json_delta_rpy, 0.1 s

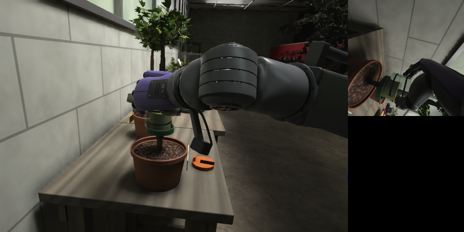R 668 189 1060, 21 -87 -45, 98 19 8, 56, tips 15 10 123, 24 79 123, 6 83 123, -8 29 64, -17 31 57. Base. Camera 507 596 1180, 27 -92 -29, -95 -30 5

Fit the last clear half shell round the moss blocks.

{"arm": {"position": {"x": 1.2, "y": -6.8, "z": -1.5}, "rotation": {"roll": -1.1, "pitch": -0.1, "yaw": -0.2}, "grip": 0.44}}
